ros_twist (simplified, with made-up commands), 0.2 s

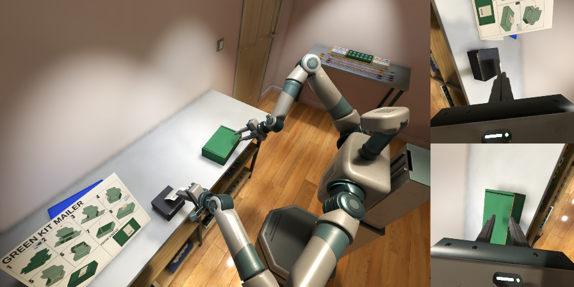R 631 -47 980, 70 -1 -72, -72 -2 -70, 40. L 678 472 1030, 82 -7 -57, 57 -5 82, 0. Base. Camera 339 799 1845, 32 -60 -73, -86 -51 4

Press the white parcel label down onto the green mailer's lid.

right_twist: {linear: {x: 0.175, y: -0.040, z: 0.010}, angular: {x: 0.01, y: 0.88, z: -0.01}}
right_gripper: {position: 0.036}
left_twist: {linear: {x: 0.006, y: -0.218, z: -0.002}, angular: {x: 0.00, y: 0.00, z: 0.06}}
left_gripper: {position: 0.000}
cmd_vel: {linear: {x: 0.000, y: 0.000}, angular: {z: 0.00}}
